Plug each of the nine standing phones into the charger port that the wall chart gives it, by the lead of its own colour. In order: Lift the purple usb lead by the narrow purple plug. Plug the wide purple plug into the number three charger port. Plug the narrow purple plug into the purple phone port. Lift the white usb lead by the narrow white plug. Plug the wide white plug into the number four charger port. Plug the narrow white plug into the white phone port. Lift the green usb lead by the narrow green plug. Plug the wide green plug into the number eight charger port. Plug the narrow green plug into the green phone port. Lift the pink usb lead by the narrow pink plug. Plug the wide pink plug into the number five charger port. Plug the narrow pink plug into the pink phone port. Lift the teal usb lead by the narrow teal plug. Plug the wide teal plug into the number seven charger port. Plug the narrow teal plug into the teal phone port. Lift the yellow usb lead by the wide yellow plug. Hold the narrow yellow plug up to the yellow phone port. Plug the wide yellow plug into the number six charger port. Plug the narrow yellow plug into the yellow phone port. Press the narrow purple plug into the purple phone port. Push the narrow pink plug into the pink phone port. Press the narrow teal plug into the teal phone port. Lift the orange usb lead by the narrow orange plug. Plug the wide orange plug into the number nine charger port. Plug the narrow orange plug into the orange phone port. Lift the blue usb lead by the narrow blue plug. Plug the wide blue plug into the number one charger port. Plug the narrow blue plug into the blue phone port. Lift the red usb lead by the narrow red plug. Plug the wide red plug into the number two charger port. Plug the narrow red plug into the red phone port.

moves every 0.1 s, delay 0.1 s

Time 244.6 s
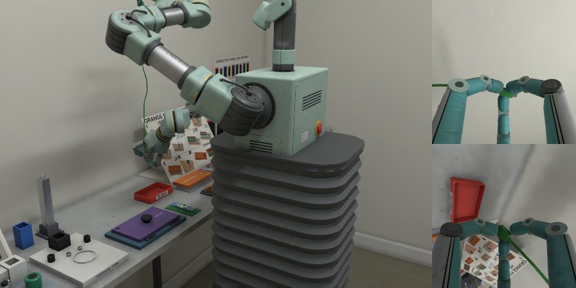C517 R431622617448568552452427549021t500481633i516509633m484509633e495575647 L432492619417493555477414455010t500512632i511497632m487492632e437508535

hold
hold
hold
Rt500504500i496498500m504498500
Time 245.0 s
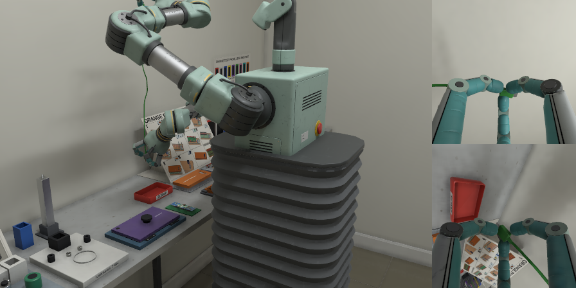C517 R431622617448568552452427549021t500481633i516509633m484509633e495575647 L432492619417493555477414455010t500512632i511497632m487492632e437508535

Rt500505500i495498500
Ri495498500m505497500
Rt500504500i500500499m500500499
Rt500504500
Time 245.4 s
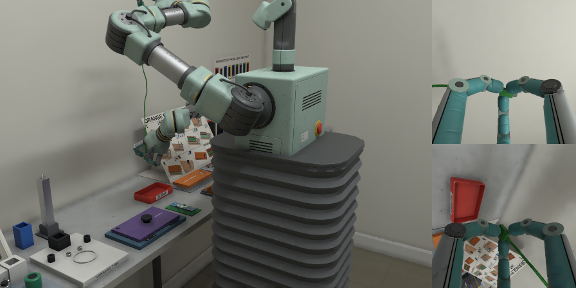C517 R431622617448568552452427549015t500486633i514508634m485507634e495575647 L432492619417493555477414455010t500512632i511497632m487492632e437508535

Rt500504500
Rt500504496i489494493m511494493
Rt500510491i481489486m519489486
Rt500514487i476486479m525486479
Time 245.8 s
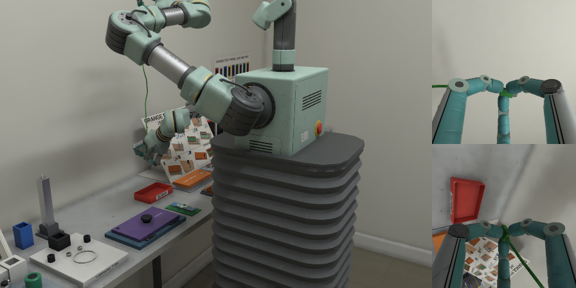C517 R431622617448568552452427549010t500490631i513506631m487506631e495575647 L432492619417493555477414455010t500512632i511497632m487492632e437508535

Ri477489481m523489481
hold
hold
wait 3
R505494511501493497500 L493502492503497496500
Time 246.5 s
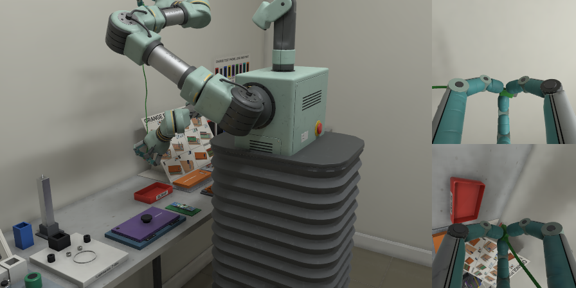C517 R431622617448568552452427549010t500490631i513506632m487505632e495575647 L432492619417493555477414455010t500512632i511497632m487492632e437508535

R509489524502485494500 L484507483507494490500
R514481542504475490500 L471515472512490483500
R518475553506468489500 L464522466516487479500
R520467558509462489500 L460529463519484476500
